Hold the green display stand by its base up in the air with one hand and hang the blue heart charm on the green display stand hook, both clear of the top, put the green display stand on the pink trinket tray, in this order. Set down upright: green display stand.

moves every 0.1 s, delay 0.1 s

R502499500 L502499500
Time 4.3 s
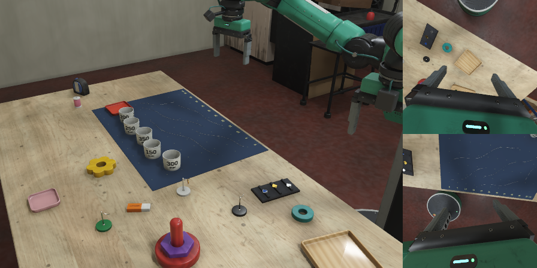C530 R521605552500600500426500567110e567567632 L587604419499600500574500432110e680561411

B500497502
B501490508
B502481515
B503472522
B504463529
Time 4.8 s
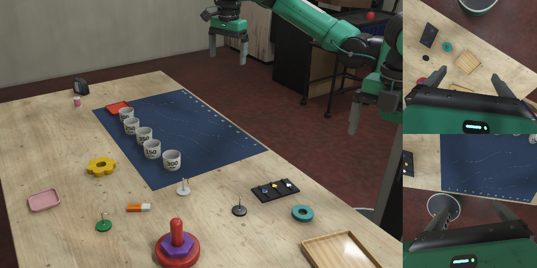C530 R517605549500600500424500565110e561567631 L587604419499600500576500435110e680561414

B505455536
B506449541
B507444545
B507440547
B507437549
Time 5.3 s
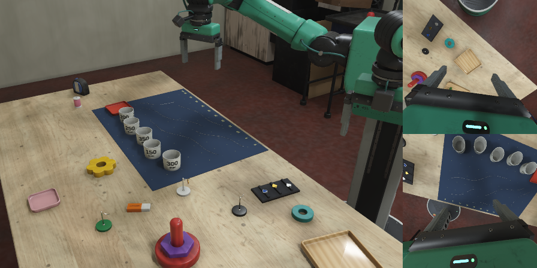C530 R494605538500600500415500552110e528567626 L584604419500600500585500447110e677561427

B508436551
B508437551
B508440548
B507443545
B506447542
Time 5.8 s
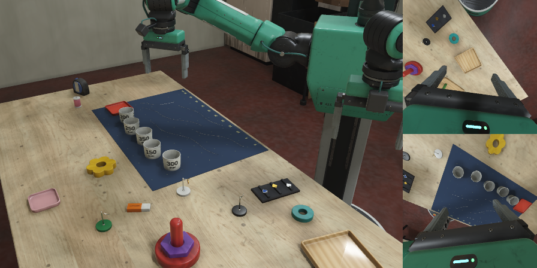C530 R469606518500600500406500535110e486567611 L579604419500600500593500464110e670562445

B505453537
B505461531
B504469525
B502478518
B501488510
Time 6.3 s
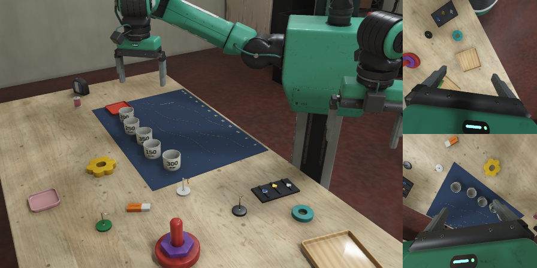C530 R455606503500600500403500524110e458567596 L577604418500600500597500476110e663561456

hold
hold
hold
hold
hold
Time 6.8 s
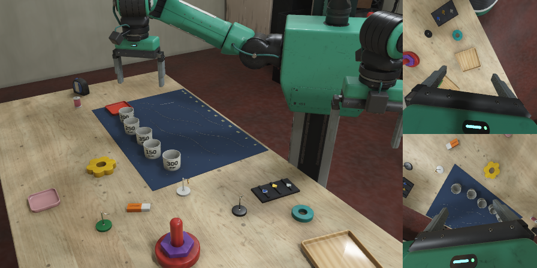C530 R455605502500600500403500522110e455567594 L578604418500600500597500477110e662561457

hold
hold
R502498501
hold
hold
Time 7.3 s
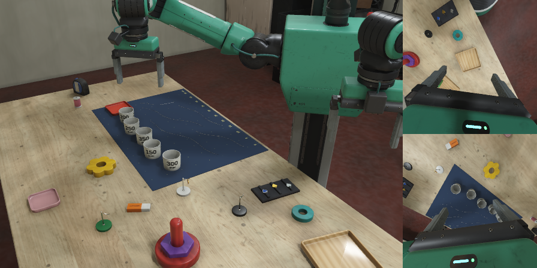C530 R455605502500600500403500522110e455567594 L577604418500600500597500477110e662561457

hold
R500499502500501500500
R498499502499502500500
R495500503499504499500
R491501504499506499500
R488502505498508499500e499505505
R487503506497510498500e499507506
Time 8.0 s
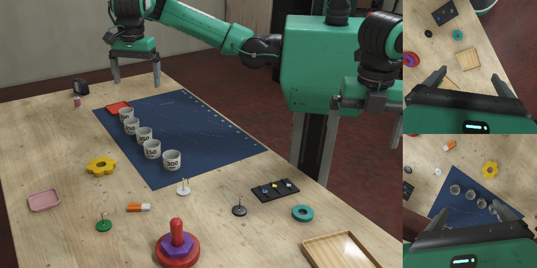C530 R451606503502600498405502530110e454570596 L577604418500600500597500477110e662561457

R485504507497511498500e498510506
R482506507498512498500
R480508507498514497500
R479511507497515496500
R479512507497516496500
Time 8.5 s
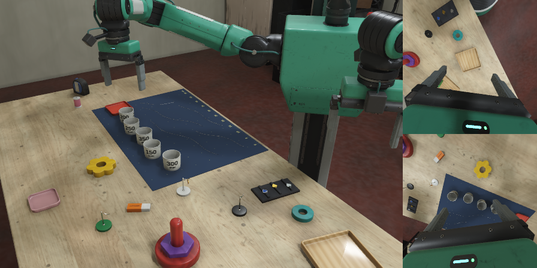C530 R442610505506600493413508549110e453576599 L577604418500600500597500477110e662561457

R479514506498517496500
R480517504498517495500e495521500
R480520502499518495500e494526498
R481522500499518495500e494527496
R483523498499517494500e494529494
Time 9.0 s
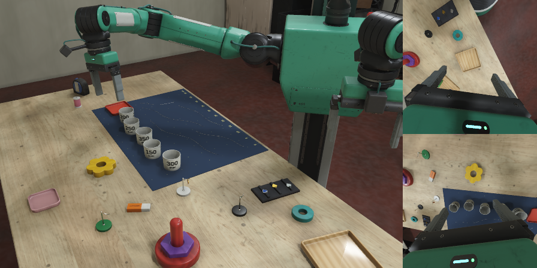C530 R429619507512598486435519574110e450588601 L577604418500600499597500477110e662561457

R485523495500517494500e494527490
R486524491501517494500e493527485
R489524487501517495500e493526481
R491523484502516495500e495524479
R493521482503515496500e494522476
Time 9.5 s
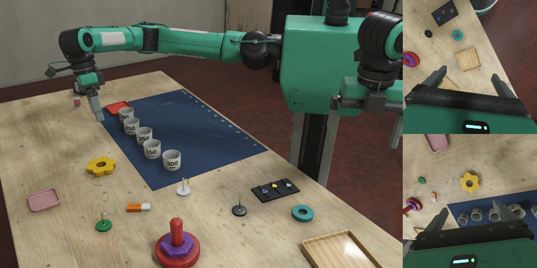C530 R420633502518596481465524591110e447601596 L577604418500600499597500477110e662562457

R494518479503515497500e496517474 Le498499500
R496515476503514497500e496513473
R496511473503515498500e496511469
R497509472504514500500e497506468
R498505473504513501500e499503470
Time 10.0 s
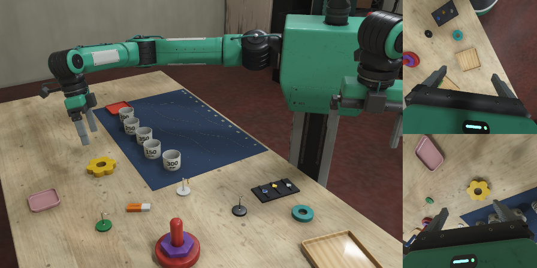C530 R417643490520596481494520598110e445609582 L577604418500600499597500477110e662561457

R499500473503512501500e499498469
R499497474503511502500e500494470
R503495472503508502500e501492468
R511496469504503501500e503490464 Le496502499
R520497467504496499500e505488460 Le496502499
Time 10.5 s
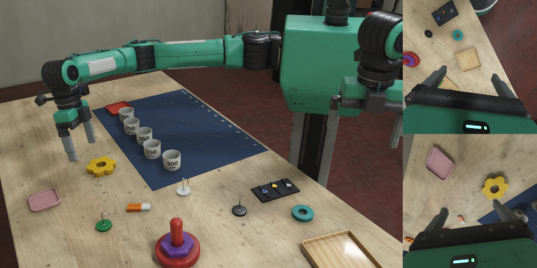C530 R416644474515598485515513598110e446607566 L577604418500600499597500477110e662561457

R526497467504491497500e508486459
R528496470504489497500e509484461 Le497500500
R526493474503489498500e510483465
R523490477502491499500e510483467
R520488480502492499500e511484470
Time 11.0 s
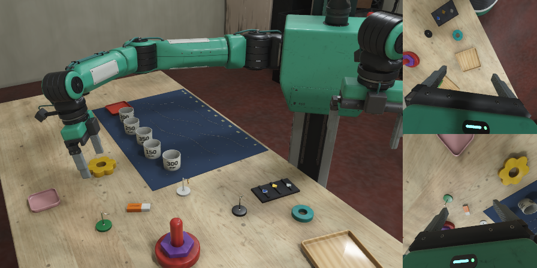C530 R429642456520598495500505600110e450599547 L577604418500600500597500477110e662561457

R516487484502493500500e511485473
R513487487501494500500e511484479
R511487490501495500500e510486481
R509487492501496501500e509489484
R507490494501497501500e508492485
